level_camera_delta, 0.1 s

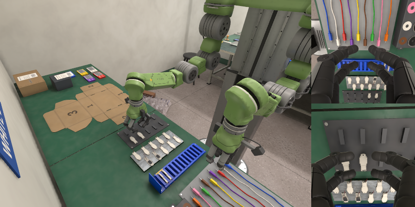R -74 586 602, 0 100 0, 74 0 67, 27, tips 19 -21 131, 18 22 131, -18 22 131, -18 -22 131. L 224 473 339, 0 100 0, -75 0 -66, 18, tips 18 17 147, 18 -17 146, -18 -17 146, -18 17 146. Base. Camera 636, 1 59 81, 100 -2 0

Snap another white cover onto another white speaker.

R499512500500500500501t500500500i500501500m500500500r500500500 L500500500500500500501t500500500i500500500m500500500r500500500 B500500500
